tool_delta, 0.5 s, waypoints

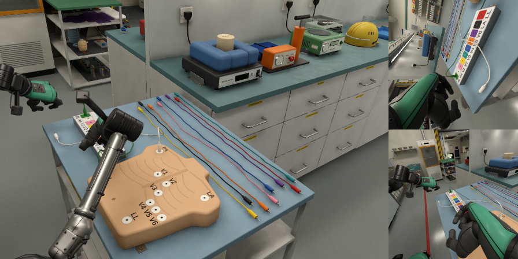R -267 494 695, -68 73 6, 9 0 100, 5, tips 18 33 107, 18 62 108, 7 43 74, -10 40 66, -21 39 59. L -493 563 983, -30 83 47, -88 -4 -48, 6, tips 18 -32 106, 18 -62 108, 6 -43 74, -9 -40 66, -21 -39 59. Base. Camera 1523, 3 53 84, 100 -5 0

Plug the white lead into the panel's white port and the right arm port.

R500500500500500500501t500500500i500500500m500500499r500500500l501500499 L568483595502482493501t500500500i500501500m500500500r500500500l500500500 B500500500
